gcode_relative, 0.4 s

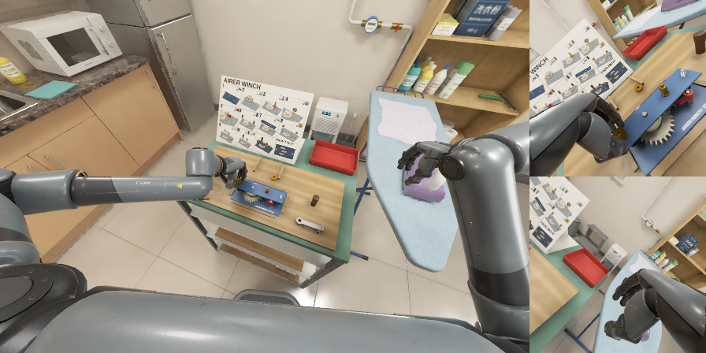R 461 -367 233, 0 1 -100, 99 -17 0, 38, tips 17 19 124, 26 74 125, 6 74 125, -13 40 67. L 512 137 76, 1 0 -100, -89 45 -1, 22, tips 17 -27 124, 25 -65 125, 6 -65 125, -13 -40 67. Camera 125 5 614, 61 5 -79, 8 -100 0

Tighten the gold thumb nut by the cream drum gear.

T1 G91 G1 X0.0 Y0.0 Z0.0 A0.0 B0.0 C0.0 S38.3
T2 G91 G1 X-0.1 Y-0.5 Z-0.6 A0.0 B0.0 C-7.2 S4.5
T2 M100 (thumb) 1.1 -10.7 -3.1
T2 M100 (index) 0.1 4.7 -2.0
T2 M100 (middle) 0.0 4.1 -2.9
T2 M100 (ring) 0.1 0.0 -2.9
